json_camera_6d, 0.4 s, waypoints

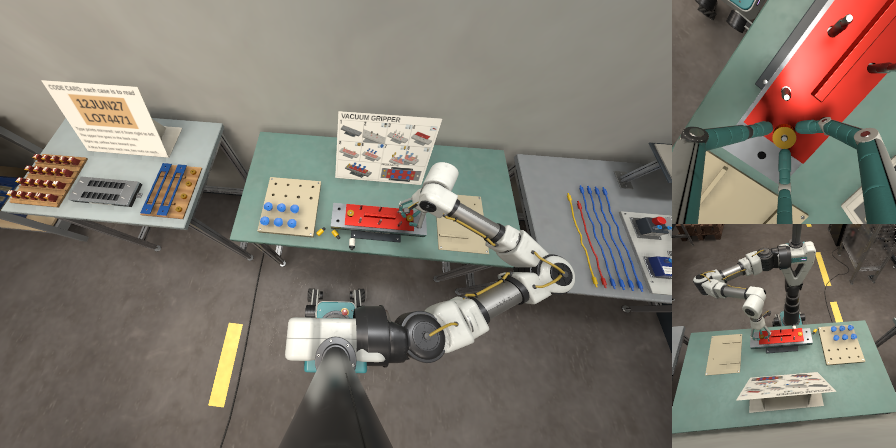R 304 -24 918, 1 36 93, -4 -93 36, 31, tips 0 -22 199, 20 11 199, -18 12 199. Base. Camera 956, -1 -36 -93
{"arm": {"position": [0.304, -0.024, 0.918], "rotation": [-0.999, 0.038, -0.008, -0.038, -0.932, 0.361], "gripper": 0.031, "thumb": [0.000, -0.022, 0.199], "index": [0.020, 0.011, 0.199], "middle": [-0.018, 0.012, 0.199]}, "base": [0.000, 0.000, 0.000]}

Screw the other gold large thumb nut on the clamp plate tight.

{"arm": {"position": [0.304, -0.023, 0.918], "rotation": [-0.924, 0.359, -0.134, -0.383, -0.860, 0.336], "gripper": 0.035, "thumb": [0.000, -0.024, 0.200], "index": [0.021, 0.012, 0.199], "middle": [-0.021, 0.012, 0.200]}, "base": [0.000, 0.000, 0.000]}
